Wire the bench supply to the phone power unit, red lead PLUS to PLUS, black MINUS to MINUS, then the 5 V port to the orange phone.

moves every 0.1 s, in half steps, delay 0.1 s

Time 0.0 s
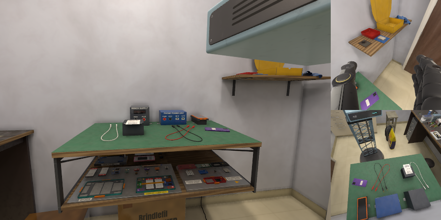C507 R617441474562550560567505426152t500408676i530590678m500590678r470590678e566318359

hold
Ri500503499r500503499
Ri500513494r500513494
Ri500520490r500520490
Ri500528482r500528482
Ri500522485r500522485
Ri500515489r500515489
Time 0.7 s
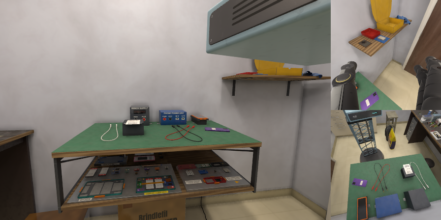C507 R617441474562550560567505426152t500407676i530617663m500590678r470617663e566318359

Ri500507494r500507494
hold
Ri500501499r500501499
R491504502t500504500m500497500
R479510504t500507500m500493500
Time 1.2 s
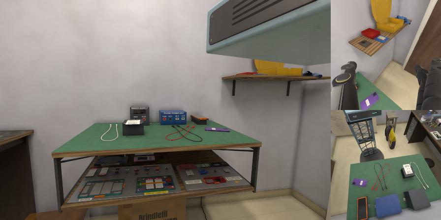C507 R617441475562550560567505426152t500408676i530622660m500590678r470622660e566318359

R470516506t500510500m500490500
R470516508t500511500m500490500
R478512506t500510499m500490499
R489506502t500508499m500489499
Rt500506499m500489499
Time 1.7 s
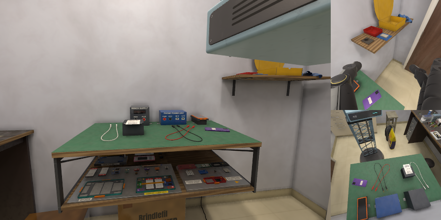C507 R611444476563550560567505426129t500422676i530623659m500575678r470623659e562319362

Rt500506500m500490500
Rt500507500m500490500
Rt500508500m500489500
R497500503498498500500t500508500m500488500
R492502509497494497500t500509500m500488500
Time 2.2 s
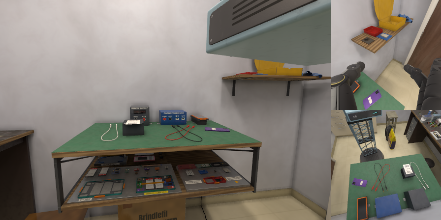C507 R611444476562550560567505426104t500431676i530623659m500559678r470623659e562319362

R486504516493488494500t500509500m500488498
R479506520492482490500t500509500m500488493
R474508527488478487500t500509500m500488488
R467510532486474487500t500509500m500489485
R460514536483468484500t500509500m500490489e500506518
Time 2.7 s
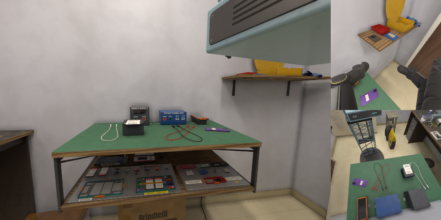C507 R606446481558550565577494436072t500443676i530623659m500539669r470623659e561320364

R455518537482464480500t500510496m500490494e502508521
R450520541480460477500t500511491m500490498e499510524
R440524542477454475500t500511486m500490499e495512523
R434528543475450472500t500511485m500495500e494512527
R430534540476448470500t500510489m500495500e496514530
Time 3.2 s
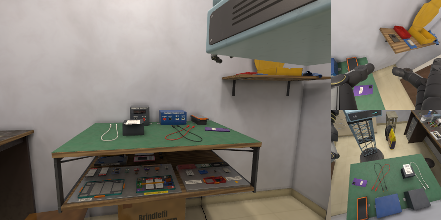C507 R592451492543553573590467470041t500459666i530623659m500524660r470623659e559323370

R427538537474444468500t500509494e497514532
R423542535475440464500t500507499e499516533
R420546530475438462500t500506501e501518535
R417552525473434462500t500505501e502518537
R418554519474432460500t500506500e504518538
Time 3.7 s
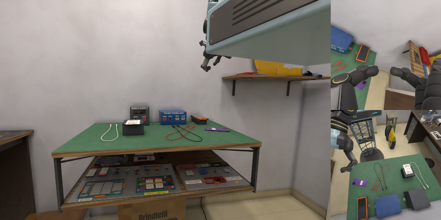C507 R569464502520562576571437532025t500472658i530623659m500520660r470623659e557328380

R419556513476430460500t500505500e506520538
R423560506478430459500t500501499m500498499e508522539
R426560501478428459500t500503498i500499500m500493497r500499500e510522539
R431562496480428459500t500502500i500502498m500501500r500502498e512522541
R436560492482426459500i500504496m500502501r500504496e514522540
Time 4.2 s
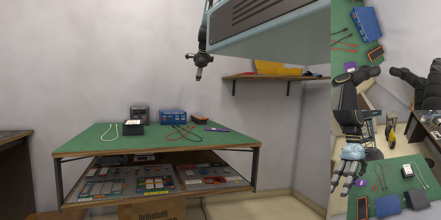C507 R551478503501572569517432571018t500476657i530621661m500517659r470621661e557333388

R441560489484426460500i500505496r500505496e516524540
R446556486486428462500i500505496r500505496e518524539
R454554484487430465500
R461552483489432465500i500501499r500501499
R467550483491434467500i500501499r500501499
